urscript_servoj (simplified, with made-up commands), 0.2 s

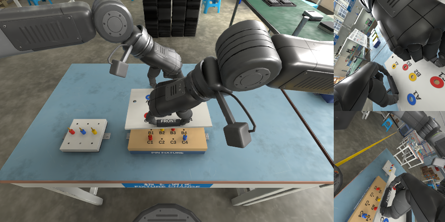R joints 103 37 -77 128 91 -64 1, 350 -1 972, 21 0 -98, 0 100 0, 38, tips 15 9 124, 15 78 125, 7 45 63, -10 43 56, -22 41 51. L joints 116 32 -98 101 111 -50 -28, 483 0 973, 21 0 -98, -1 100 0, 36, tips 16 -12 124, 15 -82 126, 6 -45 63, -10 -43 56, -22 -42 51. Torso joints 204. Base. Head 0 44. Camera 141 0 1281, 62 0 -79, 0 -100 0
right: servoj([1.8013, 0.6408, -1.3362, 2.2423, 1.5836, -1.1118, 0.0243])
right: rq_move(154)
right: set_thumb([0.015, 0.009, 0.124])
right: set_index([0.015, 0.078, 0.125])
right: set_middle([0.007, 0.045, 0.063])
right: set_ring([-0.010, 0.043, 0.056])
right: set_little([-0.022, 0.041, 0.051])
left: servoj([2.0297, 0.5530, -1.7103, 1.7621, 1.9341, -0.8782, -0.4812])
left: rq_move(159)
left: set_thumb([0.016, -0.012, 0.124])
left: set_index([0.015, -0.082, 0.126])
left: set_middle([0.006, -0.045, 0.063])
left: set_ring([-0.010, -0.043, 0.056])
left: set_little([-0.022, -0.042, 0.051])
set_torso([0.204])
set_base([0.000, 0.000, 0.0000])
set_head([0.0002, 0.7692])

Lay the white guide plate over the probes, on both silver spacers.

right: servoj([1.7729, 0.6492, -1.3577, 2.2979, 1.5266, -1.0973, 0.0773])
right: rq_move(194)
right: set_thumb([0.016, 0.026, 0.123])
right: set_index([0.017, 0.061, 0.122])
right: set_ring([-0.011, 0.042, 0.056])
right: set_little([-0.022, 0.041, 0.050])
left: servoj([2.0159, 0.5673, -1.7291, 1.8245, 1.8911, -0.8423, -0.4409])
left: rq_move(200)
left: set_thumb([0.016, -0.030, 0.122])
left: set_index([0.017, -0.063, 0.124])
left: set_middle([0.006, -0.044, 0.063])
left: set_ring([-0.011, -0.043, 0.056])
left: set_little([-0.022, -0.042, 0.050])
set_base([0.000, 0.000, 0.0002])
